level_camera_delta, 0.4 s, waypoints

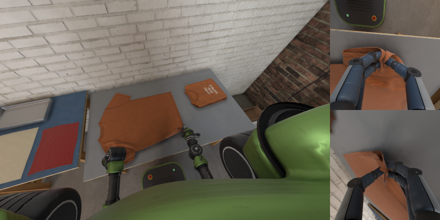R 137 803 317, -16 80 58, 3 59 -80, 0, tips 0 -9 143, 12 10 145, -12 8 144. L -314 814 95, -1 100 4, -97 0 -26, 0, tips 0 6 142, 12 -9 145, -12 -7 145. Base. Head -15 58. Camera 855, 0 85 53, 100 0 0

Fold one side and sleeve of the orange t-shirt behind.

R500503496502499501499t500509496i500492497m500494498 L501501499t500491496i500509496m500509497 B500500500
